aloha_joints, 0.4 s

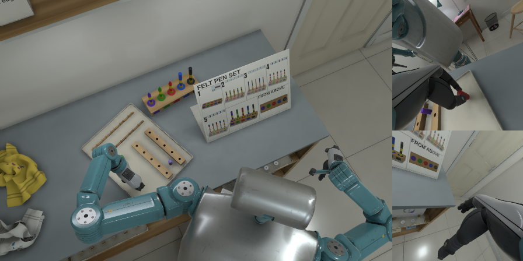R joints 67 43 -39 140 49 -114 64, 463 -193 137, 0 0 -100, 100 0 0, 96, tips 15 -12 123, 21 106 124, 4 106 125. L joints 89 138 -100 121 124 -88 -126, 110 462 45, -1 -4 -100, 17 98 -4, 2, tips 15 -34 124, 16 -59 125, 6 -44 71. Torso joints 178. Base. Camera -74 121 1384, 35 15 -93, 40 -92 0
[1.548, 2.412, -1.740, 2.112, 2.163, -1.536, -2.199, 0.02, 0.015, -0.034, 0.124, 0.016, -0.059, 0.125, 0.006, -0.044, 0.071, 1.177, 0.753, -0.674, 2.441, 0.852, -1.989, 1.111, 1.00, 0.015, -0.012, 0.123, 0.021, 0.106, 0.124, 0.004, 0.106, 0.125, 0.178, 0.000, 0.000, 0.000]

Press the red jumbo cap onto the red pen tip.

[1.518, 2.316, -1.544, 2.065, 2.303, -1.560, -1.992, 0.00, 0.017, -0.051, 0.118, 0.019, -0.042, 0.118, 0.006, -0.044, 0.066, 1.177, 0.753, -0.674, 2.441, 0.852, -1.989, 1.111, 1.00, 0.015, -0.012, 0.123, 0.021, 0.106, 0.124, 0.004, 0.106, 0.125, 0.178, 0.000, 0.000, 0.000]
